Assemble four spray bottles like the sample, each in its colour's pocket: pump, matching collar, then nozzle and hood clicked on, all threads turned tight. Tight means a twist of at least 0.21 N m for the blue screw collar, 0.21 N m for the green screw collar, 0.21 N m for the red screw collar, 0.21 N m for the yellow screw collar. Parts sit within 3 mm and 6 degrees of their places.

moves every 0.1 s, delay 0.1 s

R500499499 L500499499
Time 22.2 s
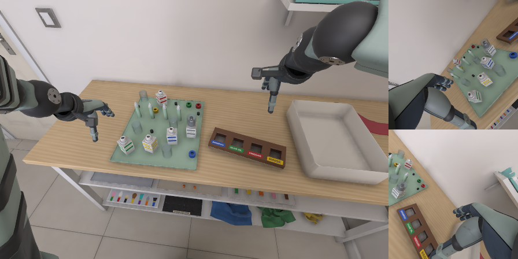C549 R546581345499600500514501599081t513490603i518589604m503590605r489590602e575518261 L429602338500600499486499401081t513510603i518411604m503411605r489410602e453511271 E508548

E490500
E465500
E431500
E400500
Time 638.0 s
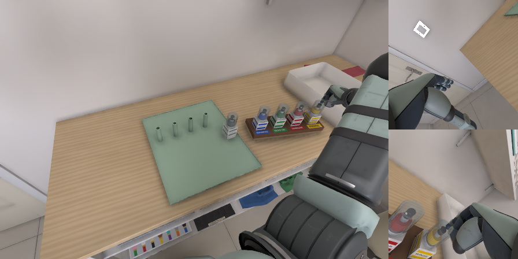C549 R623619386498594535521466592000t518537567i514541605m505537562r492533556e580543312 L373602270501600500554499416081t513510603i518411604m503411605r489410602e435512235 E467548

Ri501491497
hold
R502519497i501492497
R501514497i501492497
R501509497
R501504499
R501501498
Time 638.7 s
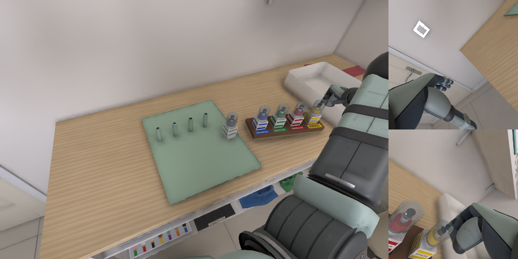C549 R623618385498594534522467592000t518537567i514540604m505537562r492533556e579543312 L373602269501600500554499416081t513510603i518411604m503411605r489410602e435511234 E467548

R500500497i501494498
Ri501494498
hold
hold
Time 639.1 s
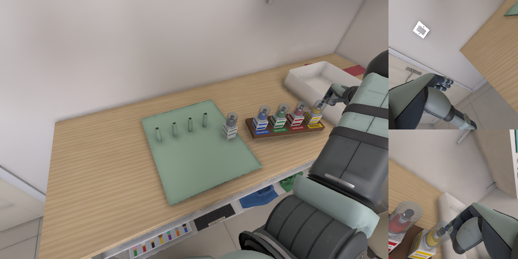C549 R622618385497595532522469592000t518537567i515537603m505537562r492533556e578542311 L373602269501600500553499416081t513510603i518411604m503411605r489410602e435511233 E467548

Ri501497499
Ri500498499
hold
R500499499i500499500
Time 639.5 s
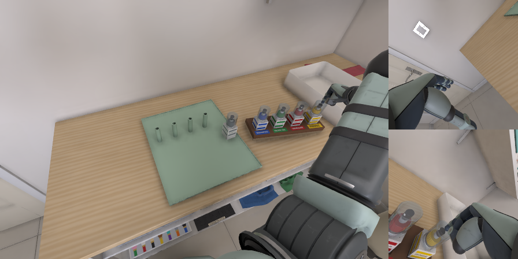C549 R622618385497595532522469592000t518537567i515537603m505537562r492533556e578542311 L373602269501600500554499416081t513510603i518411604m503411605r489410602e435511233 E467548

R500495499i500501500
R500491499i500501500
R499488498i499502501e494496502
R499491498i499503501
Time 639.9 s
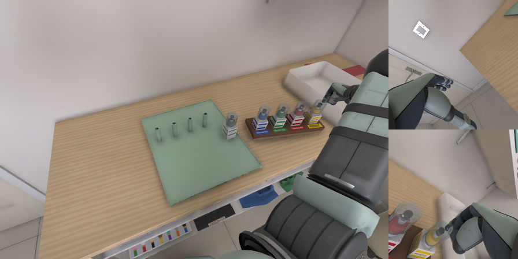C549 R622617385497595532522470593000t518537567i515537603m505537562r492533556e578541310 L373602269501600500553499416081t513510603i518411604m503411605r489410602e434511233 E467548

hold
Ri500502501
Ri500501500
hold
